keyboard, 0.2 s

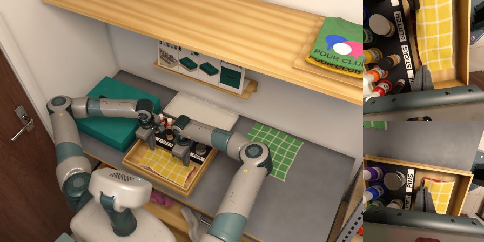R -71 1372 903, 0 100 0, -50 0 -86, 2. L -227 1373 1000, 0 100 0, -51 0 -86, 2. Base. Camera 1404, -5 77 64, 100 7 0

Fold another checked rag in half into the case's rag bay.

R> x2 L> d1 x2
